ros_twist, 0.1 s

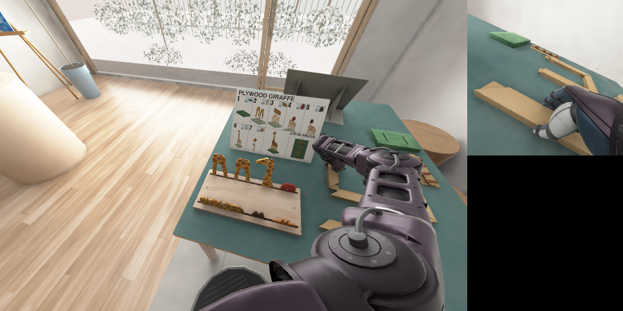R 355 -650 819, 22 -23 -95, -70 -71 1, 36, tips 12 23 106, 20 71 106, 2 72 108, -8 34 55, -18 33 50. Base. Head -24 48. Camera 122 -36 1409, 61 -27 -75, -41 -91 0

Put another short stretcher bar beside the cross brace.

twist: {linear: {x: -0.016, y: 0.015, z: -0.001}, angular: {x: 0.00, y: 0.00, z: 0.00}}
gripper: {position: 0.021}
thumb: {thumb_x: 0.000, thumb_y: 0.000, thumb_z: 0.000}
index: {index_x: 0.000, index_y: 0.000, index_z: 0.000}
middle: {middle_x: 0.000, middle_y: 0.000, middle_z: 0.000}
ring: {ring_x: 0.000, ring_y: 0.000, ring_z: 0.000}
little: {little_x: 0.000, little_y: 0.000, little_z: 0.000}
cmd_vel: {linear: {x: 0.000, y: 0.000}, angular: {z: 0.00}}
head: {pan: 0.00, tilt: 0.00}
